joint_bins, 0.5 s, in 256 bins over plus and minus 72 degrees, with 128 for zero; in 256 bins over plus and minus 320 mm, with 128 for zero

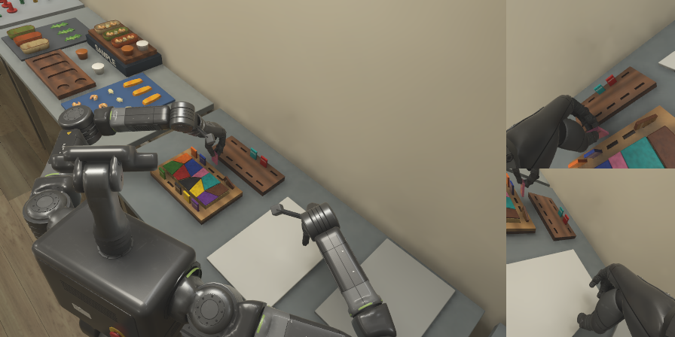R joints 120 84 -104 133 76 -68 43, 392 -298 113, 0 1 -100, 98 18 0, 34, tips 15 13 124, 15 81 126, 6 43 74, -10 40 66, -22 39 60. L joints 92 38 -79 104 63 -75 49, 538 95 104, 1 0 -100, -95 31 -1, 2, tips 14 -37 125, 24 -52 126, 7 -55 126, -10 -40 59, -21 -40 54. Torso joints 253. Base. Camera -225 -393 986, 63 28 -73, 47 -88 6

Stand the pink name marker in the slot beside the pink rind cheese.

128 128 128 128 128 128 128 91 128 128 128 128 128 128 128 128 128 128 128 128 128 128 128 124 131 127 134 124 129 132 0 128 128 128 128 128 128 128 128 128 128 127 127 128 128 128 128 128 128 128
